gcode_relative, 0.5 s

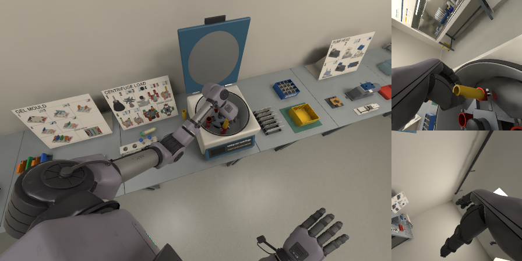R 414 -302 393, 87 -42 -24, 41 38 83, 96, tips 15 -12 123, 26 105 124, 5 106 125, -16 106 122, -40 102 103. L 627 179 240, 32 -1 -95, 0 100 -1, 21, tips 15 -28 124, 22 -65 126, 5 -63 125, -12 -43 56, -28 -40 51. Base. Camera 205 42 930, 32 29 -90, 68 -73 0

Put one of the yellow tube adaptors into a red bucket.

T2 G91 G1 X-0.3 Y-0.5 Z-27.9 A0.0 B0.0 C0.0 S6.4
